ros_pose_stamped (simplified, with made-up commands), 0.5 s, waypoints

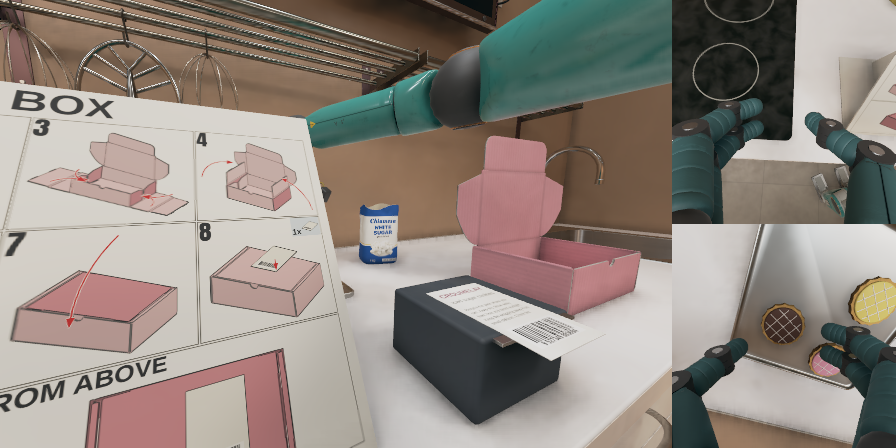R 579 -380 972, -1 0 -100, -7 100 0, 66, tips 0 -42 142, 12 41 143, -12 41 143. L 441 328 1082, 61 -23 -76, -34 -94 1, 38, tips 0 28 145, 12 -27 146, -12 -27 147. Base. Head -46 8. Camera 173 -67 1098, 69 -71 -14, -72 -70 0
right_pose: {position: {x: 0.5788, y: -0.3803, z: 0.9716}, orientation: {x: 0.034, y: -0.999, z: -0.001, w: 0.004}}
right_gripper: {position: 0.0658}
right_thumb: {thumb_x: 0.0000, thumb_y: -0.0419, thumb_z: 0.1421}
right_index: {index_x: 0.0115, index_y: 0.0408, index_z: 0.1429}
right_middle: {middle_x: -0.0115, middle_y: 0.0411, middle_z: 0.1428}
left_pose: {position: {x: 0.4413, y: 0.3282, z: 1.0823}, orientation: {x: 0.924, y: -0.161, z: 0.342, w: 0.065}}
left_gripper: {position: 0.0383}
left_thumb: {thumb_x: 0.0000, thumb_y: 0.0282, thumb_z: 0.1452}
left_index: {index_x: 0.0115, index_y: -0.0274, index_z: 0.1463}
left_middle: {middle_x: -0.0115, middle_y: -0.0270, middle_z: 0.1469}
base: {forward: 0.0000, left: 0.0000, turn_left: 0.000}
head: {pan: -0.801, tilt: 0.140}

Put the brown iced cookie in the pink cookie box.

right_pose: {position: {x: 0.5786, y: -0.3807, z: 0.9267}, orientation: {x: 0.034, y: -0.999, z: -0.006, w: 0.004}}
right_gripper: {position: 0.0656}
right_index: {index_x: 0.0115, index_y: 0.0407, index_z: 0.1429}
right_middle: {middle_x: -0.0115, middle_y: 0.0410, middle_z: 0.1429}
left_pose: {position: {x: 0.4414, y: 0.3280, z: 1.0818}, orientation: {x: 0.924, y: -0.160, z: 0.341, w: 0.065}}
left_gripper: {position: 0.0380}
left_thumb: {thumb_x: 0.0000, thumb_y: 0.0275, thumb_z: 0.1452}
left_index: {index_x: 0.0115, index_y: -0.0276, index_z: 0.1462}
left_middle: {middle_x: -0.0115, middle_y: -0.0276, middle_z: 0.1467}
base: {forward: 0.0001, left: 0.0000, turn_left: 0.000}
